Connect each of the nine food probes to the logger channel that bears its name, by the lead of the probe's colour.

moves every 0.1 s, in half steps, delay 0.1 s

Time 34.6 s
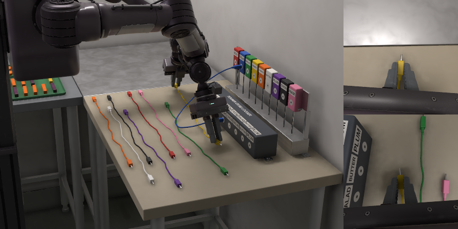C524 R533693645524589460414501450011e501589617 L502694771491588546598500519011e448594744

R411472475504468499500e513456464 L431472472500534500500e436464550
R409478481504468499500e501446485 L432482470500536500500
R415474489504466499500e494450498 L430486469499536502500
R449452514503466499500 L431490467499536502500
R489432538504468499500 L432494465500536500500e420504534
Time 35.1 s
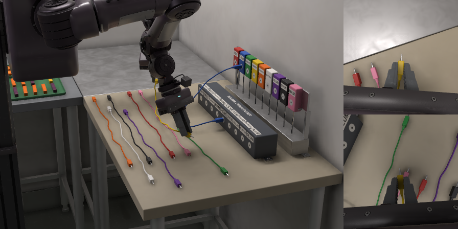C524 R510685642536589474434505425011e503575609 L484688764507588546599500486011e428584759

R522428552504468499500 L435492462500534500500e417508524
R542432557504466499500 L439486455500534500500e419512520
R551436560505466498500 L462474446500536500500e436510514
R555438560505466498500 L491462442500536500500
R555442562505466498500 L525458447500534500500
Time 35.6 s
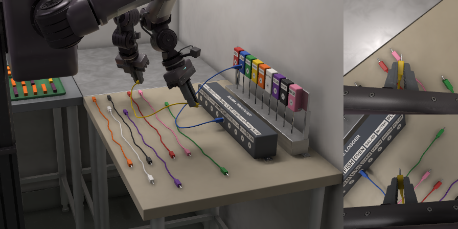C524 R519666657543589490460509409011e500562606 L470684752522588542589499454011e406585766

R555446566507466498500e499488491 L552462455499534502500
R553454572507466498500 L564470457499536502500
R552462575505466498500 L569478454500536500500
R548472580505466498500 L567484454501536498500
R549482585505466498500 L565490453501536498500
